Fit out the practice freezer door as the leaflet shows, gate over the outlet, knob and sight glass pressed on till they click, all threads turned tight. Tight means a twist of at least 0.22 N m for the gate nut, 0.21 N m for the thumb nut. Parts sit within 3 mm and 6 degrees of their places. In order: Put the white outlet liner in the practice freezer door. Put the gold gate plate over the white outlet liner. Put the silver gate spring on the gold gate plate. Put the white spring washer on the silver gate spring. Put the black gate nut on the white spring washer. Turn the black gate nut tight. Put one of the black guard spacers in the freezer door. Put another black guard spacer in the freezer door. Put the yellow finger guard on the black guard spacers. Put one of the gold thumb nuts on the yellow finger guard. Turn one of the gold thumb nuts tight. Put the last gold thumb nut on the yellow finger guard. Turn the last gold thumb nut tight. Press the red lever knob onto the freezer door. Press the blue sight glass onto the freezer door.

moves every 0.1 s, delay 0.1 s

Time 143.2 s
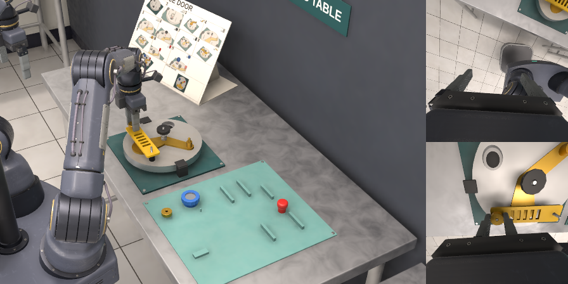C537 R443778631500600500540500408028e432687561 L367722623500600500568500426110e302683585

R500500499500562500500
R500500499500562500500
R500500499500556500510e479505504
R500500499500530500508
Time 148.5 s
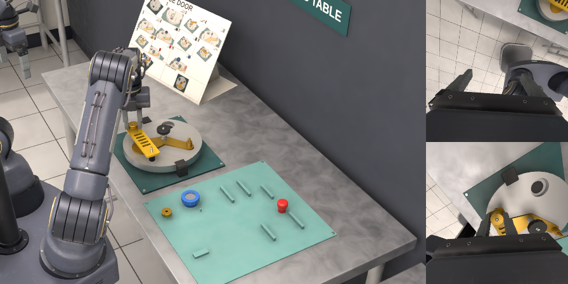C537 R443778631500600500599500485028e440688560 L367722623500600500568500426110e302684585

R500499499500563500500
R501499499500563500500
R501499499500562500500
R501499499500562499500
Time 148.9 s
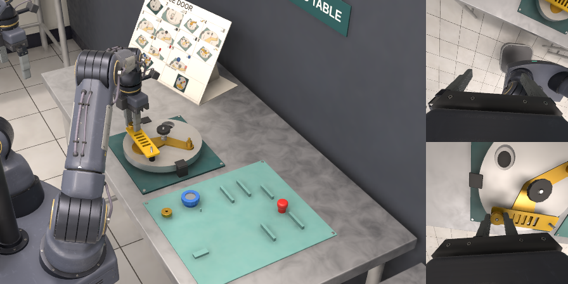C537 R443778631499600500559500419028e434688560 L367722623500600500568500426110e302684585

R501499499500562499500e476502503
R501499499500561499500
R501499499500562499500
R501499499500554500510
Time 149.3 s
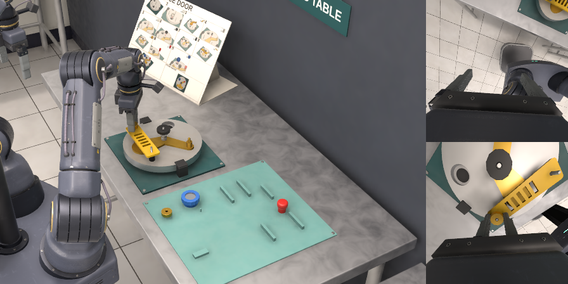C537 R443778631500600500474500403028e426688562 L367722623500600500568500426110e302684585

R501499498500513500507
R501499498500467499500
R501499498500443499500
R500499498500438500500
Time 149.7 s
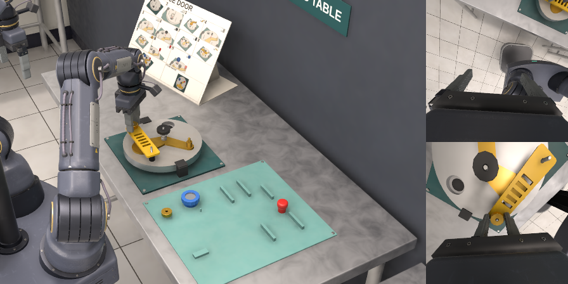C537 R443778631500600500485500401035e426688562 L367722623500600500568500426110e302684585

R500499499500437500500
R500499499500437500500
R500500499500437500500
R500500499500437500500
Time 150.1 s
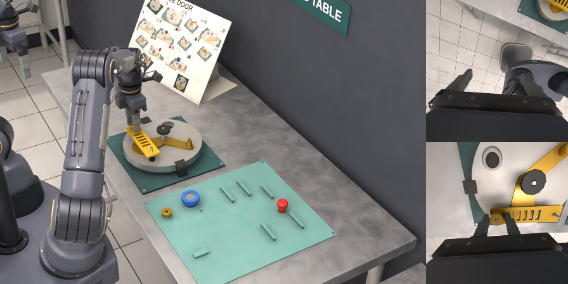C537 R444778631500600500569500427035e434688560 L367722623500600500568500426110e302684585

R500499499500439500500
R499499498500438500500
R499499498500439500500
R500499498500437500500
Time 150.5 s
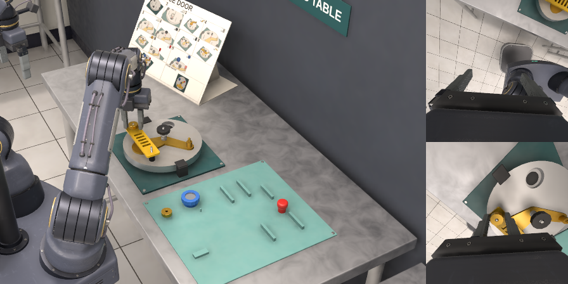C537 R443778631500600500600500508035e442688559 L367722623500600500568500426110e302684585

R501499499500439500500
R500499499500438500500e514505500
R500500499500438500500
R500500498500438500500
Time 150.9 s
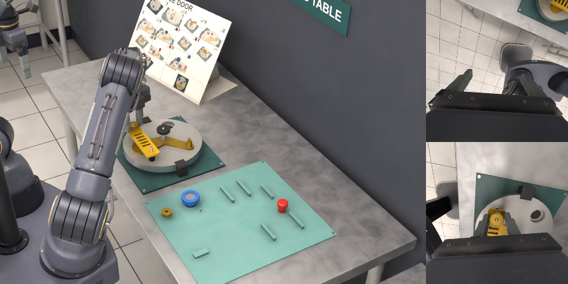C537 R443778631500600500565500576035e448690559 L367722623500600500568500426110e302684585

R500500498500438500500
R499499499500438500500
R500499499500439500500
R500499499500437500500
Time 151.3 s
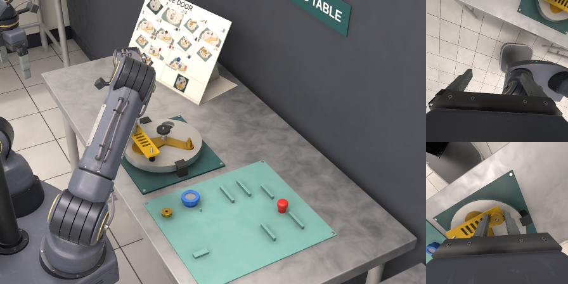C537 R443778631500600500482500598035e454693559 L367722623500600500568500426110e302684585

R500499498501438500500
R500499498501438500482
R500500498500438500500
R500500499500442500500
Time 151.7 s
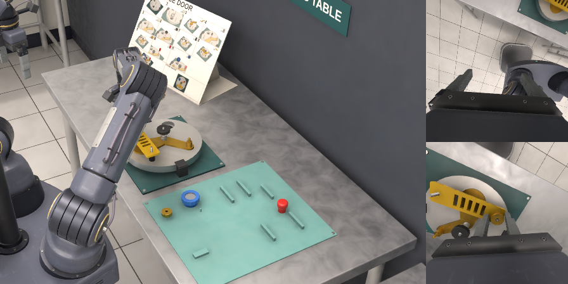C537 R443778631500600500412500547035e460696558 L367722623500600500568500426110e302684585

R500499499500463500500
hold
R500499499500498500500
hold
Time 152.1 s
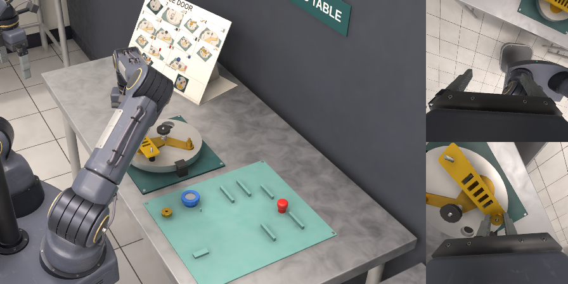C537 R443778631500600500400500504027e464699558 L367722623500600500568500426110e302684585

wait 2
R500499499500524500500
R500499499500548500500
R500499499500560500500
R500499499500561500500
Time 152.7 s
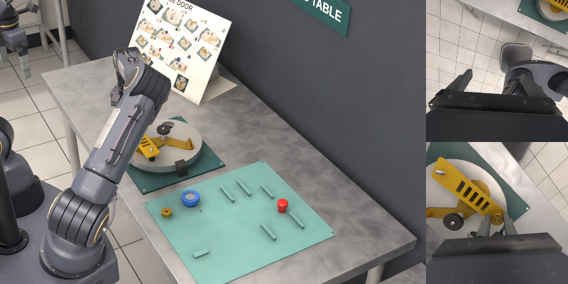C537 R443778631500600500411500546027e460696558 L367722623500600500568500426110e302684585

R500499499500561500500
R501499499500560500500
R501499499500560500500
R501499499500561500500
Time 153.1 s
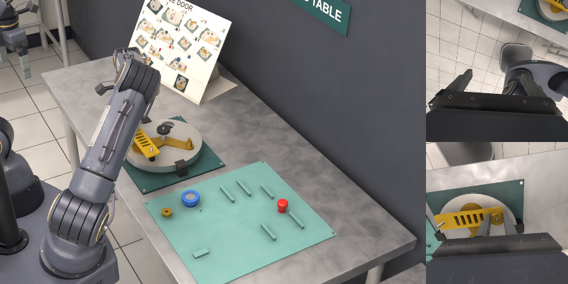C537 R443779631500600500467500594027e456694559 L367722623500600500568500426110e302684585

R501499499500559500500
R501499499500560500500
R501499499500561500500
R501499499500561500500
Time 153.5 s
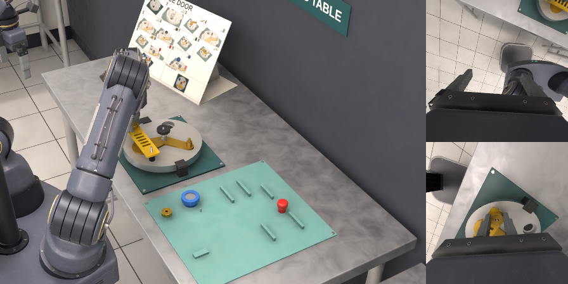C537 R443779631500600500560500580027e448690559 L367722623500600500568500426110e302684585

R500499498500561500500
R500499498500560500500
R500499498500560500500
R500499498500560500500
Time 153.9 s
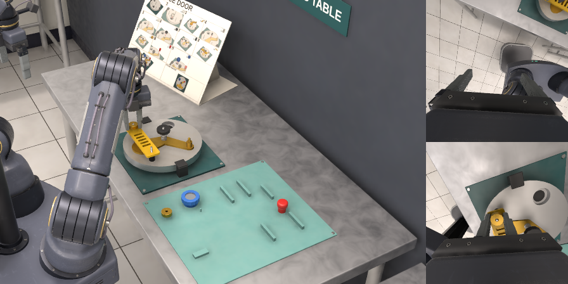C537 R443779631500600500599500516027e443689559 L367722623500600500568500426110e302684585

R500499498500560500500
R500499498500560500500
R500499499500560500500e478500503
R500499499500560500500
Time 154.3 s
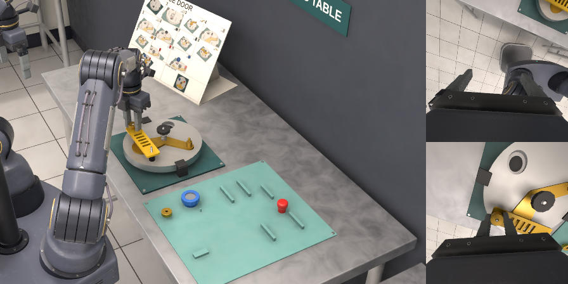C537 R443779631500600500568500427027e433688560 L367722623500600500568500426110e302684585

R500499499500560500500
R500499499500560500500
R500499499500561500500
R500499499500559500500
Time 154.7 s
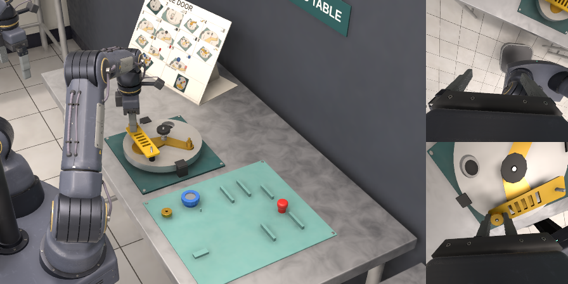C537 R443779631500600500498500400027e427688561 L367722623500600500568500426110e302684585

R500499499500560500500
R500499499500558500500
R500499499500483500500
hold
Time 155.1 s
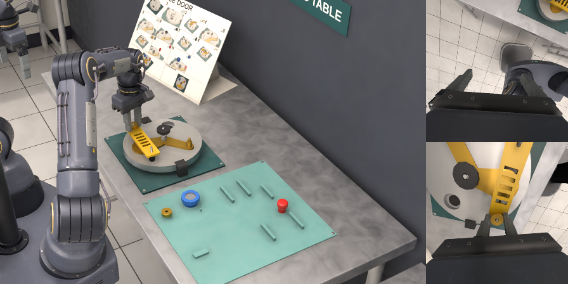C537 R443779631500600500426500433028e420690563 L367722623500600500568500426110e302684585

hold
hold
hold
R501499498500504500500
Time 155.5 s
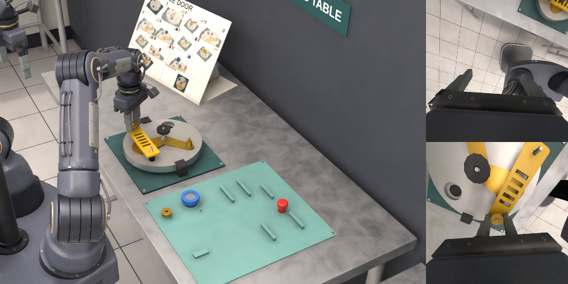C537 R443779631500600500451500413027e423689562 L367722623500600500568500426110e302684585

R501499498500508500500
R500499499500508500500
R500499499
hold
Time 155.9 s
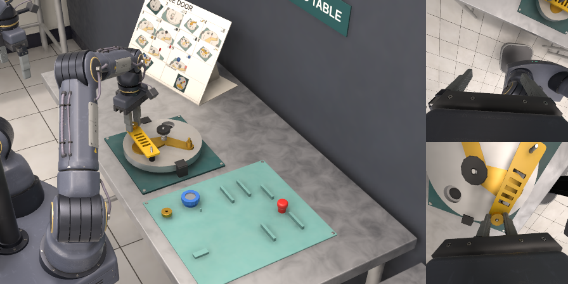C537 R443779631500600500446500416027e423689562 L367722623500600500568500426110e302684585

hold
R500499499500502500513
hold
hold
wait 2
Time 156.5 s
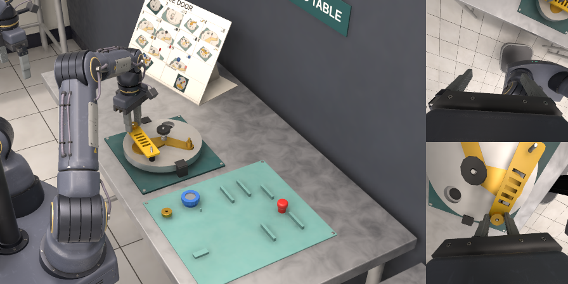C537 R443779631500600500445500417040e423689563 L367722623500600500568500426110e302684585

hold
R500495498
R500487498
R502477494501495500500
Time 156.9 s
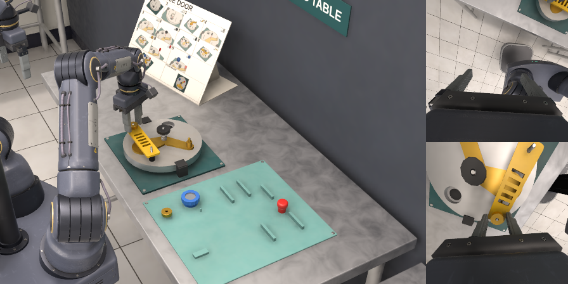C537 R443776631500600500444500417040e422688562 L367722623500600500568500426110e302684585

R504470487501486500500
R510474472500476500500
R517488455500469500500
R521501443500466500500
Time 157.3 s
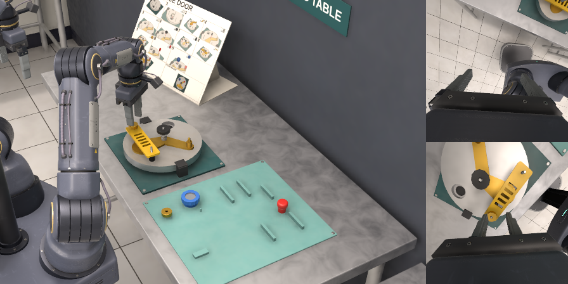C537 R446767624500600500466500406040e425682555 L367722623500600500568500426110e302684585

R523506437500464500500
R523508435499462500500
R524509435499461500500
R523509437499462500500
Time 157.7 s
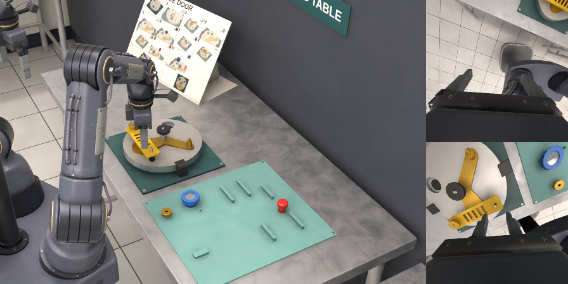C537 R455770598500600500518500402040e434671536 L367722622500600500568500426110e302684585

R524509436500462500500
R523509437500463500500
R524509435500462499500
R521513442499468499500
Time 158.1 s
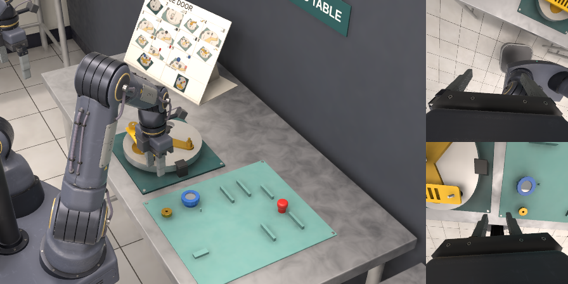C537 R464774571500600501567501426040e444666516 L367722623500600500568500426110e302684585

R517520453499480500500
R512522468499489500500
R506519483
R502511495
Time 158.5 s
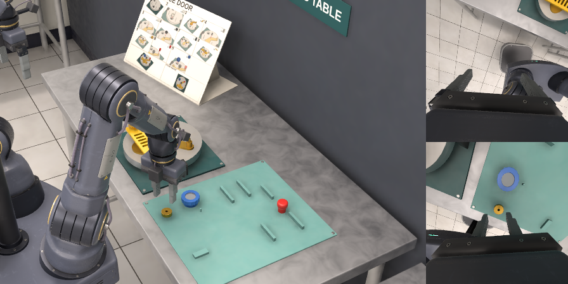C537 R470783553500600500585500447040e449666505 L367722622500600500568500426110e302684585

R500505499
hold
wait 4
R500500500
hold
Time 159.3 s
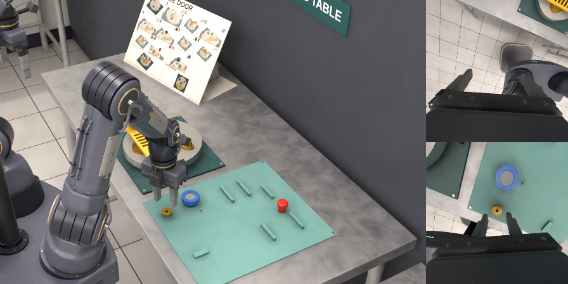C537 R470784553500600500584500446040e450667506 L367722622500600500568500426110e302684585

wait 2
R500505500500497500500
R500512500500494500500
R500519500500493500500
R500523499500493500500e506505524
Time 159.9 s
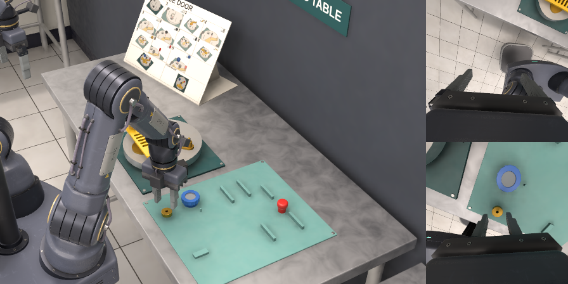C537 R470787554500600500586500450040e451667509 L367722622500600500568500426110e302684585

R500519499500495500500
R500513499500498500480
R500505500
R500502499
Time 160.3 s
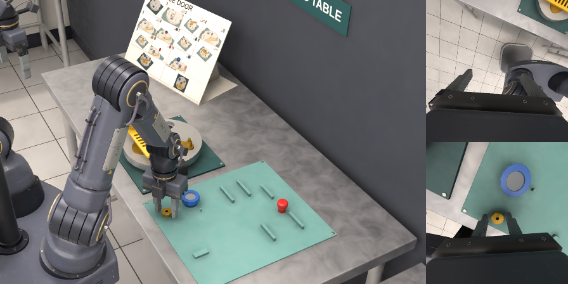C537 R470795554500600500590500456040e453669517 L367722623500600500568500426110e302684585

hold
hold
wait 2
R500500499500500500504
hold
